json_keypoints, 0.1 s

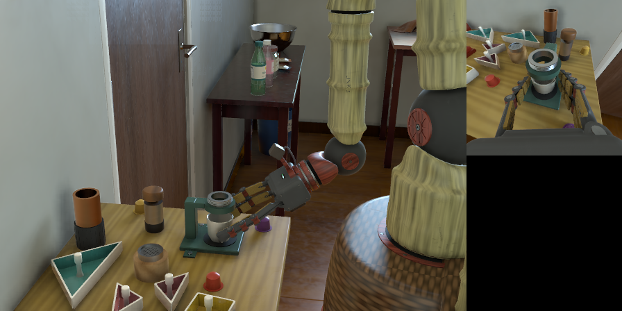R 438 -104 45, 76 42 -50, 49 -87 1, 67. Camera 24 895 646, 34 -86 -39, -93 -37 0
{"arm": {"points": [346.9, -154.9, 104.4, 416.7, -66.6, 44.2, 459.3, -142.2, 45.3]}}

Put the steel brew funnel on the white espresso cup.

{"arm": {"points": [346.7, -154.8, 104.5, 416.6, -66.7, 44.4, 459.1, -142.0, 45.5]}}
